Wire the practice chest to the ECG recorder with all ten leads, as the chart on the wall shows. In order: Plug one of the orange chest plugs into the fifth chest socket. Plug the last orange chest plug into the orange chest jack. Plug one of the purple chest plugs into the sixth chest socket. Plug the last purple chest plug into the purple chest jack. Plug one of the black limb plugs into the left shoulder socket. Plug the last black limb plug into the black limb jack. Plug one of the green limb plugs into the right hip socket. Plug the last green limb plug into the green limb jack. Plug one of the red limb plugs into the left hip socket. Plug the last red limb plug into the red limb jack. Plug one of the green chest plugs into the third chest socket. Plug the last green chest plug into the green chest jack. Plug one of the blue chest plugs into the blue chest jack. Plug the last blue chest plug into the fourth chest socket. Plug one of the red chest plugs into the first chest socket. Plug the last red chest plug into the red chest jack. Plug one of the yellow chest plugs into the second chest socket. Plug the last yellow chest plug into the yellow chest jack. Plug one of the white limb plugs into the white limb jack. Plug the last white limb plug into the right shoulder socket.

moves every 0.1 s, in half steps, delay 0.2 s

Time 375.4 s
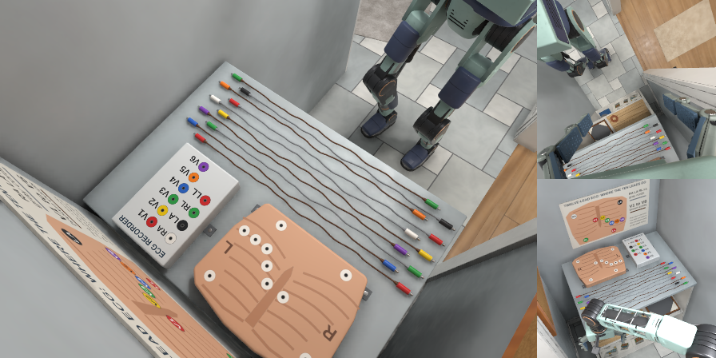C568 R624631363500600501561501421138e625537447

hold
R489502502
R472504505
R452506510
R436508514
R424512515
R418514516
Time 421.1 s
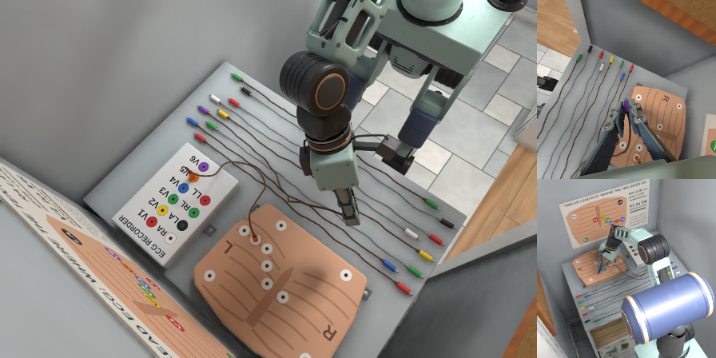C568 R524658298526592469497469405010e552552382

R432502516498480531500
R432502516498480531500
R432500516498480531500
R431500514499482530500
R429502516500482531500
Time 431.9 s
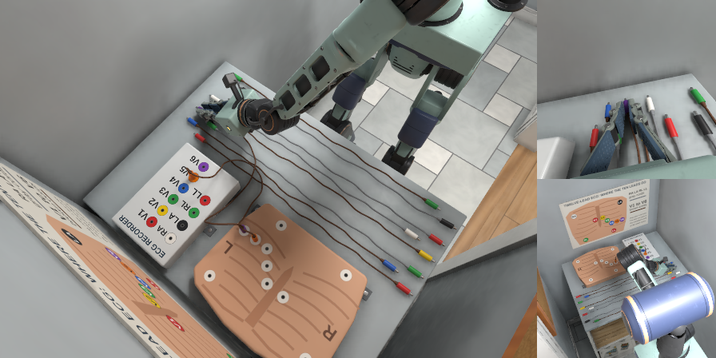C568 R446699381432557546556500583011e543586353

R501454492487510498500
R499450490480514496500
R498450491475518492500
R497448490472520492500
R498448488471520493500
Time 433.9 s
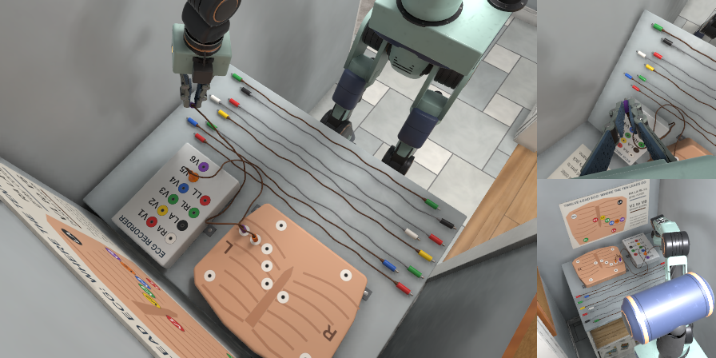C568 R450658361468595503594531512011e539550398

R510514460469520492500
R507522462471520493500
R504528468471520493500
R504536471469520492500
R502542477469520492500
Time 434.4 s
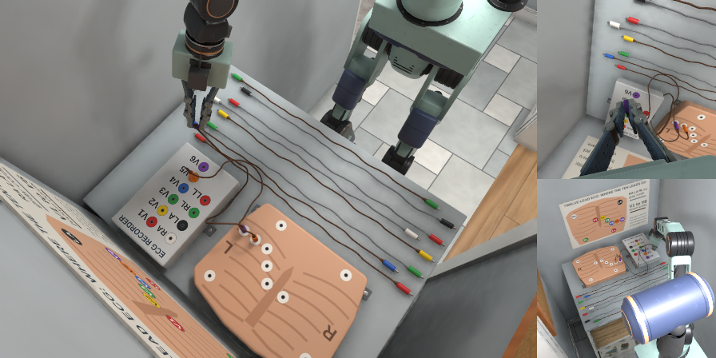C568 R453661349473595482596524486011e537551401

R497544484471520493500
R495546488471520493500
R494548490471518493500
R494546492475516495500
R496542495480514496500
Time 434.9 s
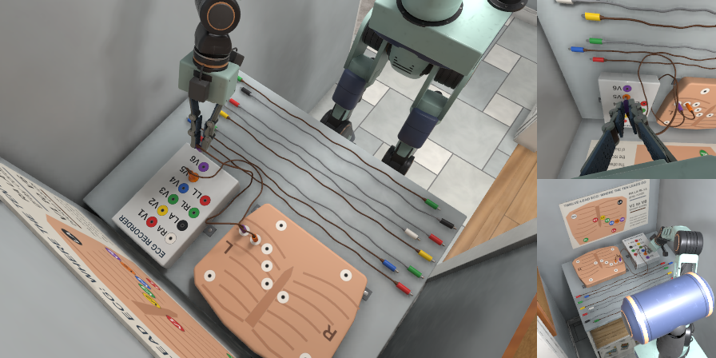C568 R453673343474588461592510462011e528555408

R498530494486508496500
R499518496493504498500
R499506498497502500500
hold
R501500502
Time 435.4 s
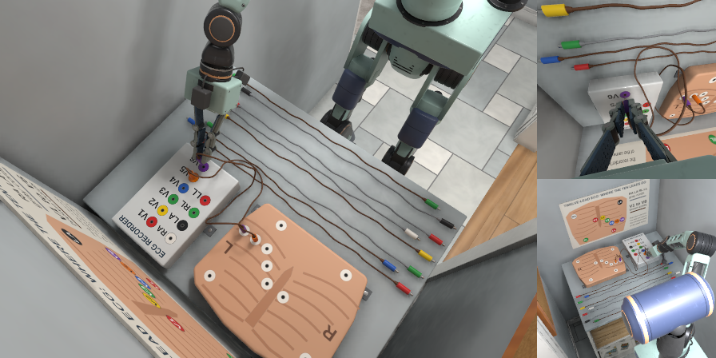C568 R452682341473582450588500452011e517563418

hold
R500502500
R500506500
R500510500
R500512500
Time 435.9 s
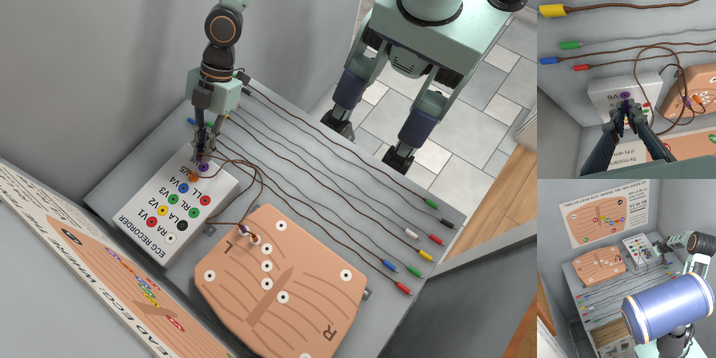C568 R452682341472582450587500451011e517563419

R500514500
R501514502
R503516503
R501520504
R501522504
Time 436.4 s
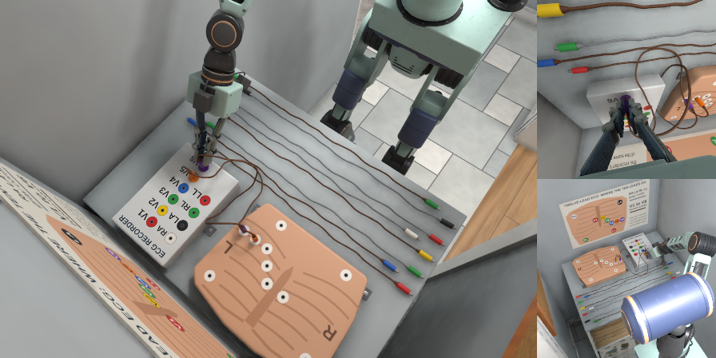C568 R452685341472582450587500451011e515565419

R502524506
R504524505
hold
R503514503
R501508502
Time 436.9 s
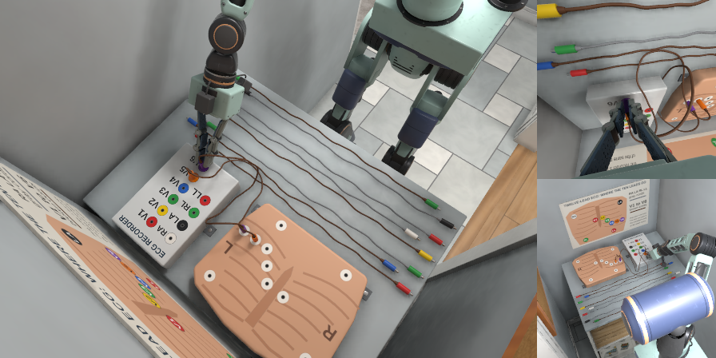C568 R452687341471581449587501452011e513567421

R501504502
R500498500
hold
R501496502
hold
